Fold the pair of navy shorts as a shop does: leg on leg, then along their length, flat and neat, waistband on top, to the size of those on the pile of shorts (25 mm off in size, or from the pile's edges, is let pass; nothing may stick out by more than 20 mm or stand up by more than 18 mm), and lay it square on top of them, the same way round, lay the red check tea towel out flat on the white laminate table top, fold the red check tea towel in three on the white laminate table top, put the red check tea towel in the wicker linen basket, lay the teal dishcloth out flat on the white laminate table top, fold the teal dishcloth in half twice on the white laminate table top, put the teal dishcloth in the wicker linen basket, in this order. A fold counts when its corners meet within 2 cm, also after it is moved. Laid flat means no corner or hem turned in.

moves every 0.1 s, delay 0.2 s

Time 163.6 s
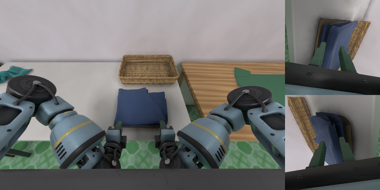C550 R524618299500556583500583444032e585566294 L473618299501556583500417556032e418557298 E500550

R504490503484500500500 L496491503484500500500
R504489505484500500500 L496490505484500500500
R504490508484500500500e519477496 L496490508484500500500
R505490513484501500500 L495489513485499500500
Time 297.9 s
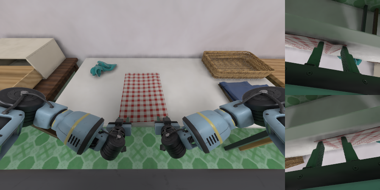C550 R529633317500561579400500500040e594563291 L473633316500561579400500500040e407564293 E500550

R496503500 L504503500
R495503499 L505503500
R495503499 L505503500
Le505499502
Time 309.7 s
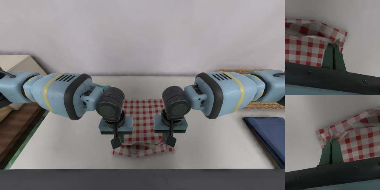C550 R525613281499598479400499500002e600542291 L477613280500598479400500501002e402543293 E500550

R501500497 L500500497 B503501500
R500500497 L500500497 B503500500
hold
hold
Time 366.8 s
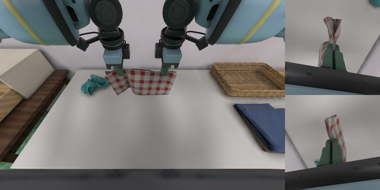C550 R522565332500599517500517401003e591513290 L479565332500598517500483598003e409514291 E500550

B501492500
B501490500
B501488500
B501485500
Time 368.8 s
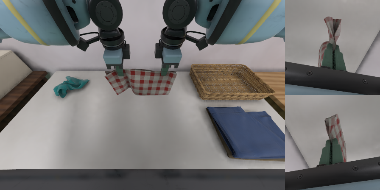C550 R522565332500599517500517401003e590513290 L479565332500598517500483598003e407514291 E500550

B505460500
B505460500
B505460500
B504459500
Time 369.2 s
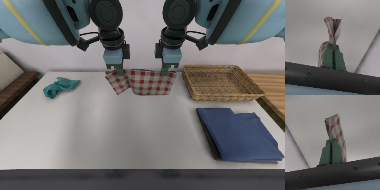C550 R522565332500599517500517401003e589513289 L479565332500598517500483598003e407514291 E500550

B504459501
B505459501
B505460500
B505461500
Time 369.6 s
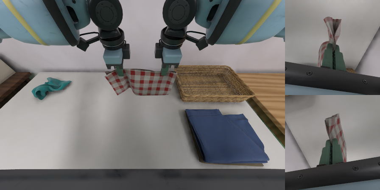C550 R522565332500599517500517401003e589513290 L479565332500598518500482598003e407514291 E500550

B505461500
B504461500
B504461500
B504463501
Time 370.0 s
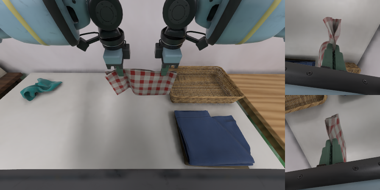C550 R522565332500599517500517401003e592513290 L479565332500598517500483598003e409514291 E500550

R500500500 B505464501
B504465500
B504466500
B504467500
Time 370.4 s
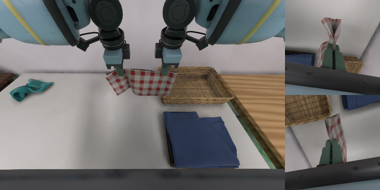C550 R522565332500599517500517401003e591513290 L479565332500598518500482598003e409514291 E500550

B504469500
B503470500
B503472501
B503474501
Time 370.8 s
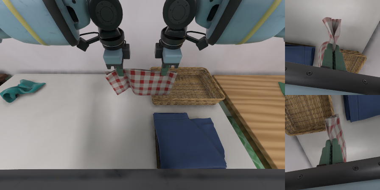C550 R522565332500599517500517401003e590513290 L479565332500598517500483598003e407514291 E500550

B503476500
B503477500
B503479500
B502481500
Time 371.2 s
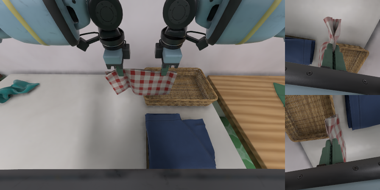C550 R522565332500599517500517401003e590513290 L479565332500598517500483598003e407514291 E500550

B502483500
B501486500
B501488500
B501490500
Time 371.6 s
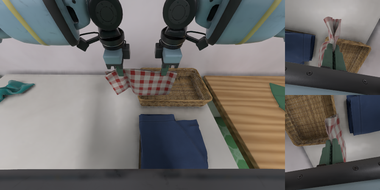C550 R522565332500599517500517401003e591513290 L479565332500598517500483598003e408514291 E500550

B501492500
B501495500
B501497500
hold
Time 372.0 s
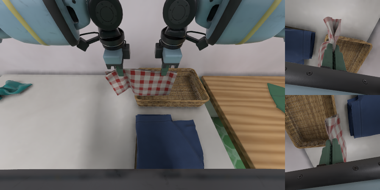C550 R522565332500599517500517401003e591513290 L479565332500598517500483598003e409514291 E500550

hold
B500499500
B500497500
B500496500
B500495500
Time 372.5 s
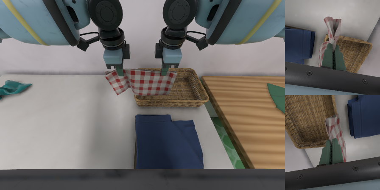C550 R522565332500599517500517401003e592513290 L479565332500598517500483598003e409514291 E500550

B501495500
B501494500
B501493500
B501493500
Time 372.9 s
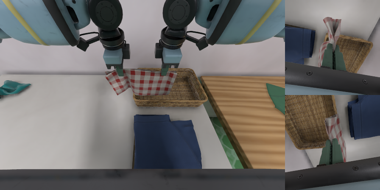C550 R522565332500599517500517401003e591513290 L479565332500598518500482598003e409514291 E500550

B501492500
B501491500
B501491500
B501490500
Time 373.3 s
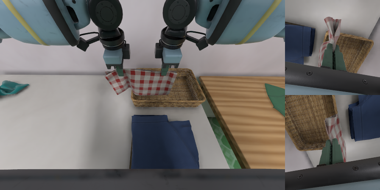C550 R522565332500599517500517401003e592513290 L479565332500598517500483598003e409514291 E500550

B501490500
B501490500
B501490500
B501489501
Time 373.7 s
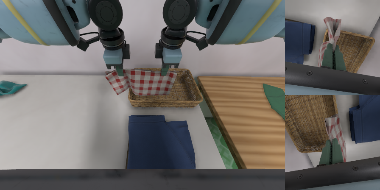C550 R522565332500599517500517401003e592513290 L479565332500598517500483598003e409514291 E500550

B502489501
B502489500
B501489499
B501490500
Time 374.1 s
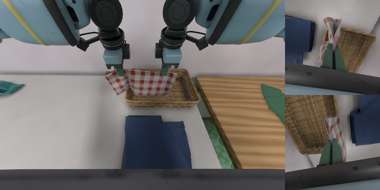C550 R522565332500599517500517401003e592513290 L479565332500598518500482598003e409514291 E500550

B501490500
B501490500
B501491500
B501491500
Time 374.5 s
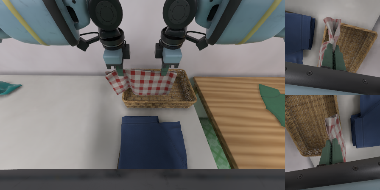C550 R522565332500599517500517401003e592513290 L479565332500598518500482598003e409514291 E500550

B501492500
B501492500
B501493500
B501494500
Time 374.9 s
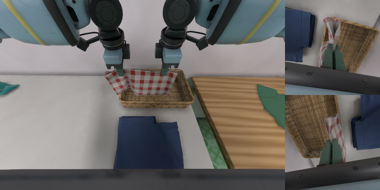C550 R522565332500599517500517401003e592513290 L479565332500598517500483598003e409514291 E500550

B501495500
B500496500
B500496500
hold
